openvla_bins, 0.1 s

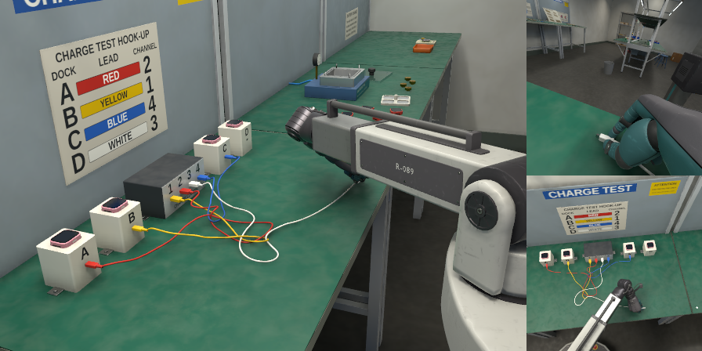R 250 4 1405, 23 65 73, 92 9 -38, 0, tips 17 42 122, 17 60 122, 6 35 83, -8 29 71, -16 30 62. Base. Camera 590, -3 -92 -40

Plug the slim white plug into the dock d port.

129 124 126 128 128 128 0 128 128 128 128 128 128 128 128 128 128 128 127 128 128 128 128 128 128
